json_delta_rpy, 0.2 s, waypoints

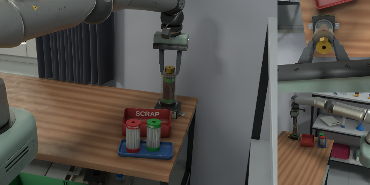R 741 -238 865, 0 0 -100, -9 100 0, 43. Base. Camera -535 -497 1336, 88 25 -40, 28 -96 2

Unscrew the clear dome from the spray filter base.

{"arm": {"position": {"x": 0.0, "y": -0.1, "z": 0.1}, "grip": 0.00}, "base": {"forward": -0.1, "left": 0.0, "turn_left": 0.0}}
